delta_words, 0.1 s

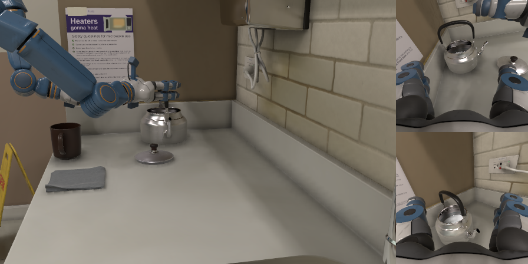R -128 164 1165, 51 -6 86, 85 17 -49, 115, tips 0 -72 115, 15 71 117, -16 70 118. L -295 215 1228, 93 24 26, 24 12 -96, 115, tips 0 72 115, 15 -71 117, -16 -71 117. Camera 1261, 0 25 97, 100 0 0

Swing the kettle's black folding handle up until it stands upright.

R left 36 up 15 near 28 cw 7t500500500i500500500m500500500 L near 1t500499501m500500500
